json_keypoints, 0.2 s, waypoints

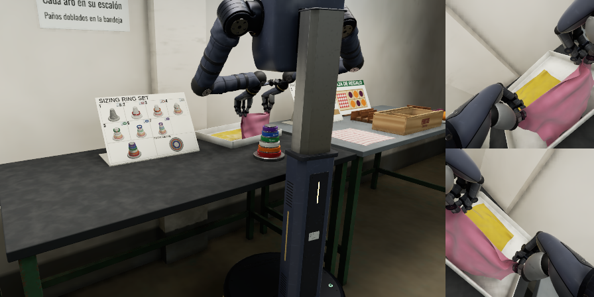R 534 -188 149, 5 3 -100, 87 49 6, 0, tips 14 36 125, 23 50 126, 3 52 126, -13 47 122, -28 49 109. L 467 -19 149, 6 2 -100, -97 -23 -6, 0, tips 17 -44 123, 22 -57 126, 4 -53 125, -13 -48 122, -28 -50 109. Base. Camera -1029 719 453, 89 -37 -28, -38 -92 1
{"right": {"points": [527.9, -192.0, 268.9, 525.3, -192.9, 148.5, 542.9, -183.1, 149.7], "thumb": [13.6, 35.8, 124.7], "index": [22.5, 50.3, 125.7], "middle": [3.3, 51.5, 126.3], "ring": [-12.6, 46.8, 121.9], "little": [-28.0, 48.7, 109.2]}, "left": {"points": [460.4, -20.6, 268.5, 457.4, -21.0, 148.2, 476.8, -16.4, 149.3], "thumb": [17.1, -44.1, 123.0], "index": [22.1, -56.7, 126.4], "middle": [4.3, -53.0, 125.3], "ring": [-12.6, -48.0, 122.0], "little": [-27.8, -49.9, 109.4]}, "base": [0.0, 0.0, 0.000]}

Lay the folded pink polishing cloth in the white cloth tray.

{"right": {"points": [562.5, -177.2, 247.7, 559.1, -179.3, 127.4, 576.6, -169.5, 128.4], "thumb": [16.8, 57.9, 116.5], "index": [19.7, 36.5, 119.8], "middle": [4.3, 43.3, 122.1], "ring": [-12.5, 47.4, 121.9]}, "left": {"points": [495.1, -6.8, 246.4, 491.1, -7.3, 126.1, 510.5, -2.7, 127.1], "thumb": [17.7, -58.1, 116.7], "index": [20.4, -42.8, 121.1], "middle": [4.6, -48.2, 123.0], "little": [-27.7, -50.4, 109.4]}}
